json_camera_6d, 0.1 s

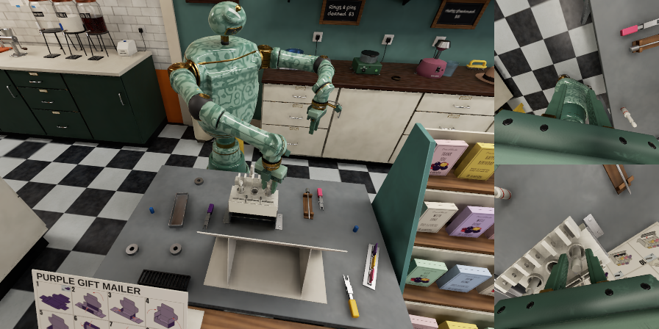R 86 92 925, 0 75 66, 84 36 -41, 30. L 322 -169 1146, -1 75 66, -61 51 -60, 34. Base. Camera 858, 1 -76 -66
{"right": {"position": [0.086, 0.092, 0.925], "rotation": [0.541, -0.552, 0.634, 0.841, 0.357, -0.407], "gripper": 0.030}, "left": {"position": [0.322, -0.169, 1.146], "rotation": [0.793, 0.407, -0.452, -0.609, 0.514, -0.604], "gripper": 0.034}, "base": [0.000, 0.000, 0.000]}

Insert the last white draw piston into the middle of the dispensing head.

{"right": {"position": [0.086, 0.089, 0.923], "rotation": [0.541, -0.553, 0.634, 0.841, 0.358, -0.405], "gripper": 0.030}, "left": {"position": [0.322, -0.169, 1.146], "rotation": [0.793, 0.407, -0.453, -0.609, 0.514, -0.604], "gripper": 0.034}, "base": [0.000, 0.000, 0.001]}
